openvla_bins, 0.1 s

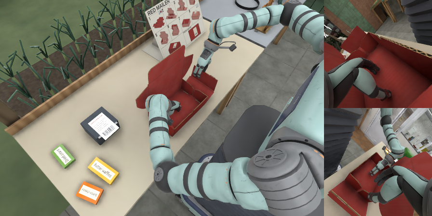R 179 -160 899, 1 51 86, -69 63 -36, 30, tips 13 18 104, 18 61 106, 4 61 106. L 52 29 951, -3 54 84, -69 60 -40, 57, tips 13 -5 104, 18 -76 105, 4 -73 105. Base. Camera 829, 3 -54 -84

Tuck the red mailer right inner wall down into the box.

131 127 131 124 125 131 103 128 126 128 128 130 128 128 130 128 128 128 128 128 128 128 186 128 128 128 128 128 128 128 128 128 128 128 128
